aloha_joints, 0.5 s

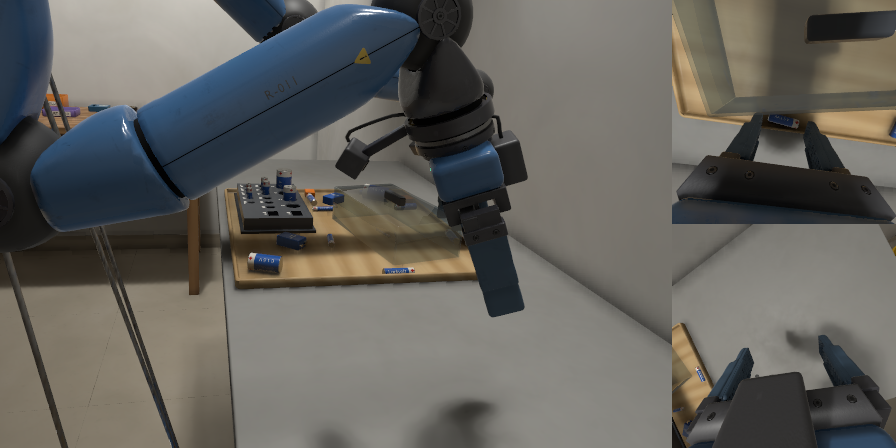R joints 1 -5 125 0 -96 18, 472 -221 938, 42 -1 -91, -29 -95 -12, 94. L joints 2 41 42 0 -83 -3, 658 234 831, 0 0 -100, 3 100 0, 59. Torso joints 713. Base. Camera 224 -622 1121, 23 92 -32, 97 -22 7
[0.032, 0.724, 0.724, 0.001, -1.449, -0.059, 0.62, 0.011, -0.084, 2.185, -0.005, -1.673, 0.306, 1.00, 0.713, 0.000, 0.000, 0.000]

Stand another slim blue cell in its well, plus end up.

[0.034, 0.757, 0.611, 0.002, -1.369, -0.060, 0.62, 0.011, -0.084, 2.184, -0.005, -1.673, 0.306, 1.00, 0.713, 0.000, 0.000, 0.000]
